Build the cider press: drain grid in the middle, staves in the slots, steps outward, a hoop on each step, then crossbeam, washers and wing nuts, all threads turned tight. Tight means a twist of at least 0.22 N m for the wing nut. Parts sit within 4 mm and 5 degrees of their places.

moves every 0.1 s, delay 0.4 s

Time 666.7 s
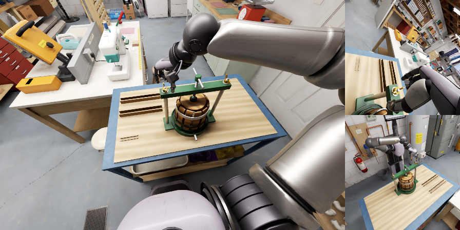C556 R493567321500600501424499565040t512503604i513576605m505536562r492534555e579529278 E490556

hold
hold
hold
hold
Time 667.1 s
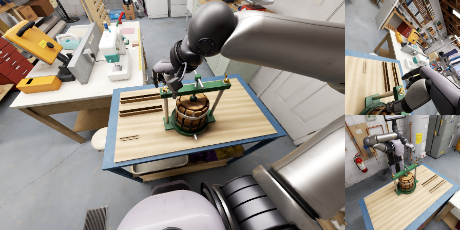C556 R494564314500600501424500565041t512503604i513576605m505536562r492534555e582529275 E490556

hold
hold
hold
hold
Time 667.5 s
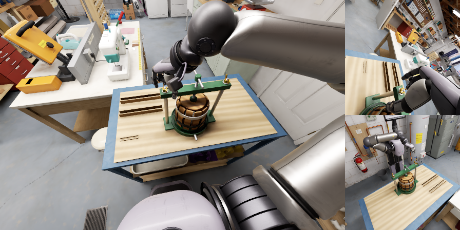C556 R494564314500600500424500565041t512503604i513576605m505536562r492534555e582529275 E490556

hold
hold
hold
hold
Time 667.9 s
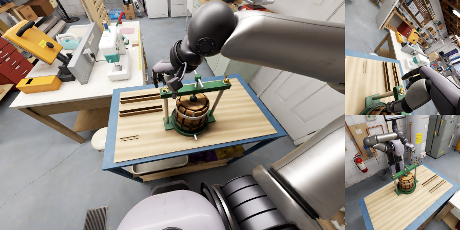C556 R494564314500600500424500565041t512503604i513576605m505536562r492534555e582529275 E490556

done
